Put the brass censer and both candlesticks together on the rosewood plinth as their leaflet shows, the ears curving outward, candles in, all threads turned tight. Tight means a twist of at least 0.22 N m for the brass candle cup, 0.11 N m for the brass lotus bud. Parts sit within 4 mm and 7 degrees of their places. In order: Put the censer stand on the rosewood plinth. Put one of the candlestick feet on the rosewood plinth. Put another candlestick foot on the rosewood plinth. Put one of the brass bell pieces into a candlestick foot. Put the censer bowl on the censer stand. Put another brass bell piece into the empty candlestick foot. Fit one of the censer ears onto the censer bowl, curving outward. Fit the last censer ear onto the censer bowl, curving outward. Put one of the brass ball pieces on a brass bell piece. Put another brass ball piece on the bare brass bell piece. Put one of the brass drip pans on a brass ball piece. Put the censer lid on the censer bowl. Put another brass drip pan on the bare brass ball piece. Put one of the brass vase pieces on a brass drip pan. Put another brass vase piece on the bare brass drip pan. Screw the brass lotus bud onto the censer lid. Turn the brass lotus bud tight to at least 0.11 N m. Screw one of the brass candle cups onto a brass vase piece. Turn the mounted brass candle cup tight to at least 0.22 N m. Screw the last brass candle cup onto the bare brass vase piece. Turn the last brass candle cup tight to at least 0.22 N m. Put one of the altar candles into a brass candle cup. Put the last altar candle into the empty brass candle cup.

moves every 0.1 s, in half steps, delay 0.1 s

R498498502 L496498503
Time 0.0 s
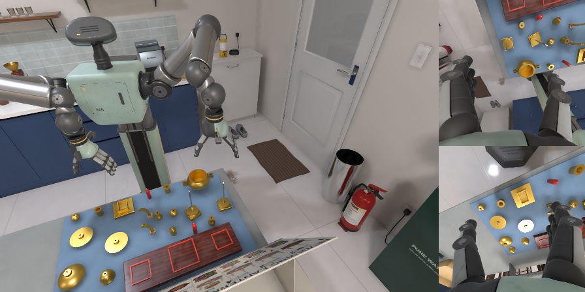C539 R372657419500600500600500507126t500425645i523574647m500574647r477574647e301563425 L497635415500600499400500494126t500576645i523426647m500426647r477426647e492545490

Ri500503499r500503499
Ri500511495r500511495
Ri500517491r500517491 L498498502
Ri500521487r500521487
Ri500517489r500517489
Ri500511492r500511492
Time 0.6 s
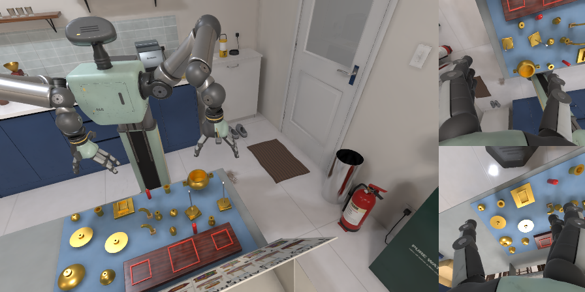C539 R372657419500600500600500507126t500424645i523595635m500574647r477595635e301563425 L497635415500600500400500494126t500576645i523426647m500426647r477426647e492545490

Ri500507494r500507494
Ri500504496r500504496
hold
R498508502498490498500t500504500m500496500
R502522502496474499500t500507500m500493500
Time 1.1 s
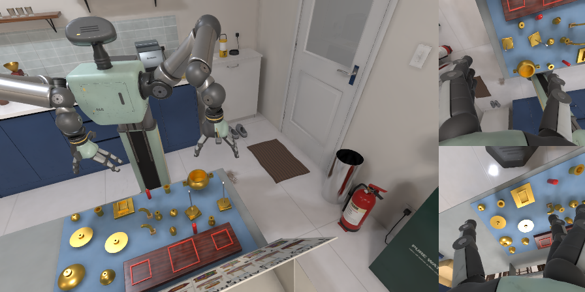C539 R372658419500600500599500510126t500425645i523602629m500573647r477602629e301563425 L497635415500600500400500494126t500576645i523426647m500426647r477426647e492545490

R508536500494456499500t500510500m500490500
R512548498491440498500t500511500m500490500
R512556498491432496500t500509500m500490500e514522487
R512558498491430496500t500508499m500490499e512522487
R512558498492428493500t500506499m500489499e507528486
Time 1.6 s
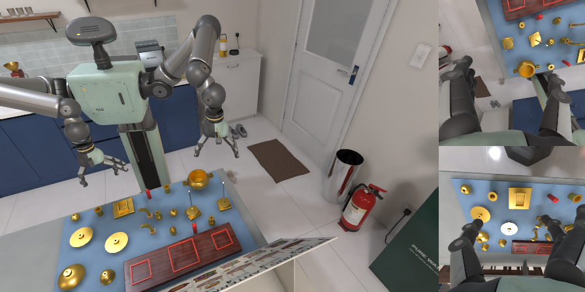C539 R376671417504600494580500560100t500439645i523602629m500557647r477602629e305568421 L497635415500600500400500494126t500576645i523426647m500426647r477426647e492545490

R514558497492426491500t500506500m500489500e501532485
R514560497494428491500t500507500m500489500
R512558498494428491500t500508500m500494500
R511558496496428491500t500509500m500495500
R511558496498428490500t500509500e493538487
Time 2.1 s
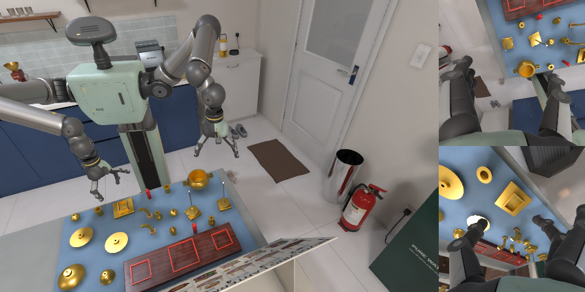C539 R380686416515599495530500595080t500447645i523602629m500544646r477602629e305576418 L497635415500600500400500494126t500576645i523426647m500426647r477426647e492545490

R511558496498428490500t500501500m500494500e500536488
R513556495500430488500t500511500i500499502m500477497r500499502e504538489
R512550498500438490500t500499500i500501500m500501500r500501500
R508538498501452494500t500502499m500506500
R504524499501468496500t500502499m500511501
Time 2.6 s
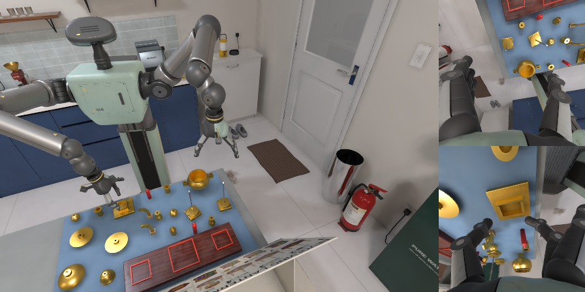C539 R384701415523597507469500595062t500455645i523603629m500534646r477603629e305586415 L497635415500600500400500494126t500576645i523426647m500426647r477426647e492545490

Rt500502499m500505500
Rt500501500
hold
R498498500
hold
hold
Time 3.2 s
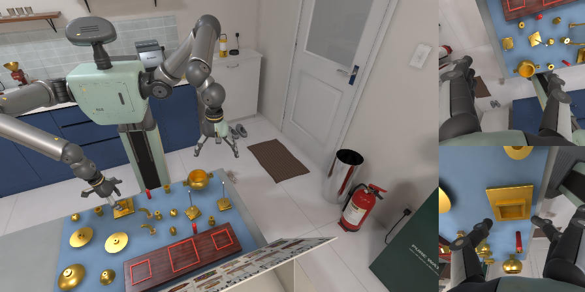C539 R384703415524597510460500592069t500456645i523603629m500542646r477603629e307588414 L497635415500600500400500494126t500576645i523426647m500426647r477426647e492545490

hold
R496498503
hold
hold
R498500502
R498518502500498500500
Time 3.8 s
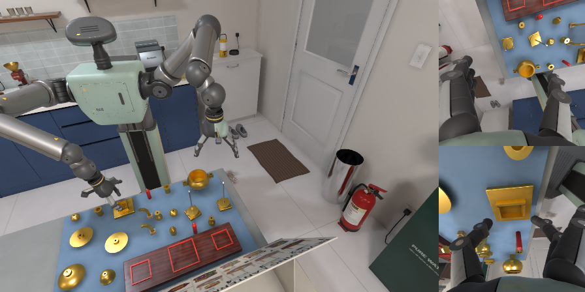C539 R384703415524597510461500592069t500456645i523603629m500542646r477603629e306588414 L497635415500600500400500494126t500576645i523426647m500426647r477426647e492545490

R500536502
R498540502
R498530502500500498500
R498516502
hold
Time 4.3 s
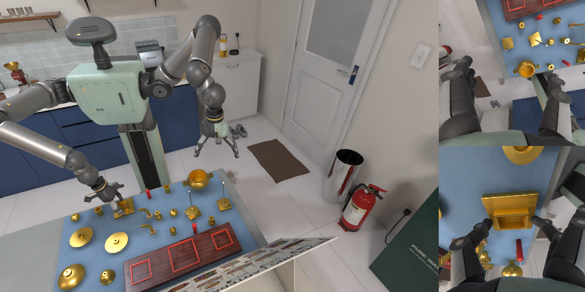C539 R385711415524596510460500592069t500456645i523603629m500542646r477603629e308594413 L497635415500600500400500494126t500576645i523426647m500426647r477426647e492545490

hold
hold
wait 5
Rt500504500m500496500
R499498504t500505500m500495500
Rt500505500m500495500
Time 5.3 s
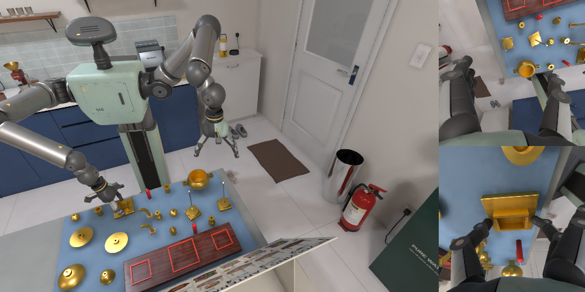C539 R385711415524596510460501592064t500458645i523603629m500539646r477603629e308594413 L497635415500600500400500494126t500576645i523426647m500426647r477426647e492545490

R498500502502502500500t500505500m500495500
Rt500505500m500495500
Rt500505500m500495500
Rt500499500m500495500
Rt500504499i500499501m500493499r500499501
Rt500515497i500497503m500478495r500497503
Rt500525494i500494506m500466488r500494506
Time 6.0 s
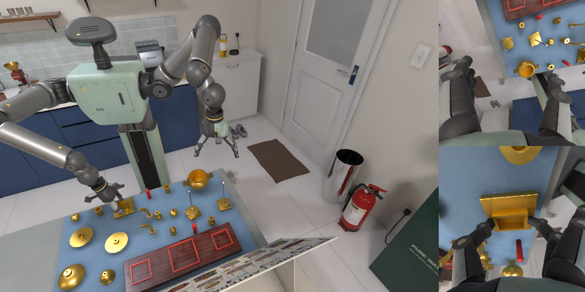C539 R385711415524596511461500592053t500462645i523602629m500533646r477602629e308595413 L497635415500600500400500494126t500576645i523426647m500426647r477426647e492545490

R498498500498502500500t500527493i500492506m500463486r500492506
Rt500528492i500492506m500462485r500492506
Ri500493505m500461485r500493505
Ri500497502r500497502
hold
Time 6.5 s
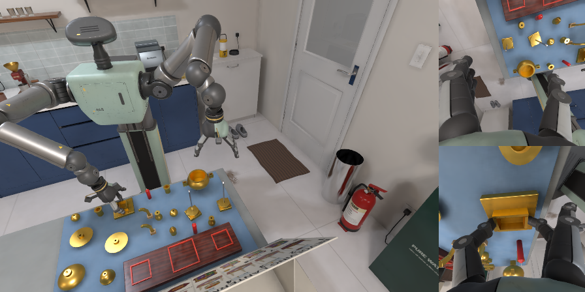C539 R385711415524597510462500592051t500464645i523588641m500532646r477588641e308594413 L497635415500600500400500494126t500576645i523426647m500426647r477426647e492545490

hold
R498494502
R498488502
R498476502
R498464502e497472505
R498458502i500502499r500502499
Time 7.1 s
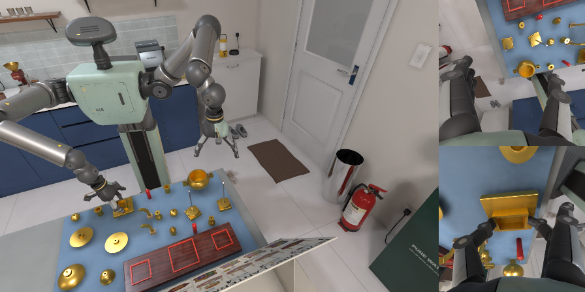C539 R385708415524596510462500592051t500464645i523587642m500532646r477587642e307591414 L497635415500600500400500494126t500576645i523426647m500426647r477426647e492545490

R498456502
R498470500
hold
hold
hold
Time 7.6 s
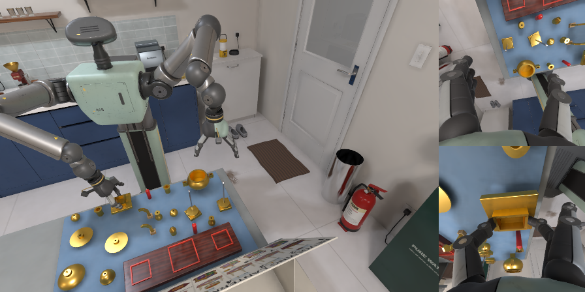C539 R385702415524597510462500592051t500464645i523588641m500532646r477588641e306588415 L497635415500600500400500494126t500576645i523426647m500426647r477426647e492545490

R498494502 L496496503
R498486502e502488500 L497488505e499490494
R498470502e502474500 L497472505e499476494
R498454502e500460500 L498456502e499462494
R496444503e498452500 L498446502e496454493
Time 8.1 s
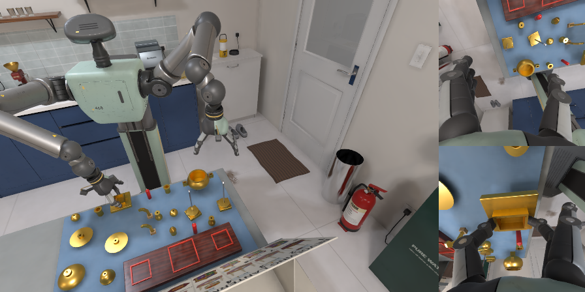C539 R385698415524597510461500592051t500464645i523588641m500532646r477588641e306585415 L497631415500600500400500494126t500576645i523426647m500426647r477426647e492543491

R496442501e498450502 L496444503e494452493
R496450503e500456500 L496452503e496456493
R498456502e502460500 L498456502e498458492
R498462502e504462499 L498462502e500462492
R498470500e505470497 L498474502e504468491
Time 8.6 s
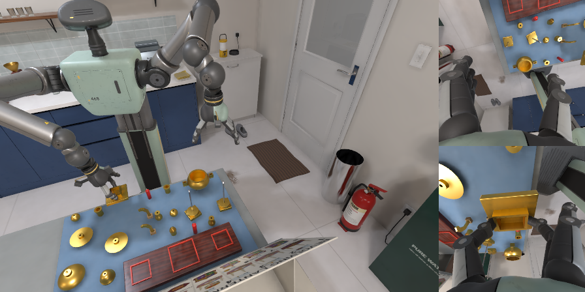C539 R385685415524597510461500592051t500464645i523588641m500532646r477588641e306570415 L497617415500600500400500493126t500576645i523426647m500426647r477426647e491528491

L496488503
hold
hold
hold
hold
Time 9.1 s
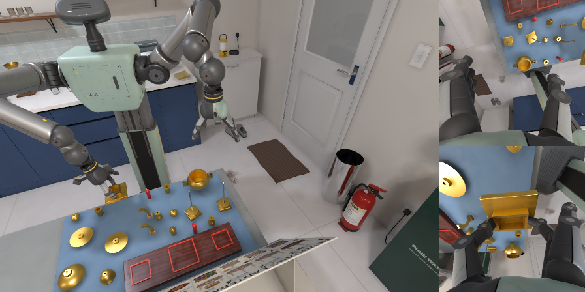C539 R385684415524597510461500592051t500464645i523588641m500532646r477588641e306569415 L497616415500600500400500494126t500576645i523426647m500426647r477426647e492526490

B500500501
B501502508
B502504519
B504507531
B505510543
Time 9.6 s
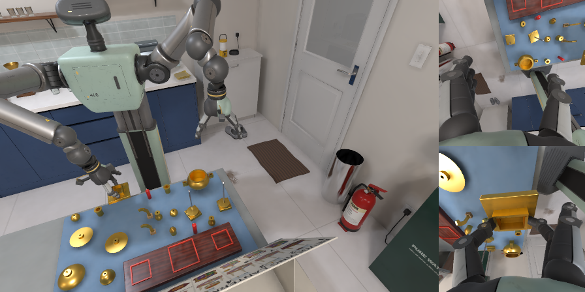C539 R391683415524596511457500590051t500464645i523588641m500532646r477588641e313569411 L504615421500600500401500488126t500576645i523426647m500426647r477426647e495526496

B506513552
B507514561
B508516568
L497498505 B508517572
B509518576
